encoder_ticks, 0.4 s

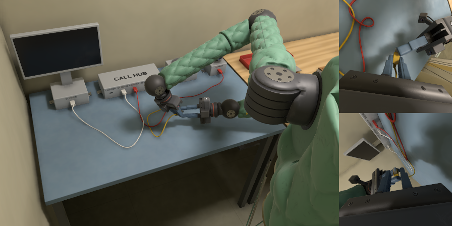R joints 55 -3 -101 91 -116 2 100, 423 513 75, -18 97 -17, -32 -22 -92, 25. L joints 86 -3 120 126 108 100 -150, 404 536 79, 25 -46 -85, -41 -85 34, 15. Torso joints 747. Base. Camera -611 412 1042, 72 11 -69, 20 -98 5
2670,2019,893,3086,730,2075,3184,25,3021,2018,3416,3487,3272,3185,340,15,747,0,0,2048

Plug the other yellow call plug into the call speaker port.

2654,2048,914,3122,722,2098,3171,30,3022,2017,3416,3487,3271,3185,342,0,747,0,0,2048
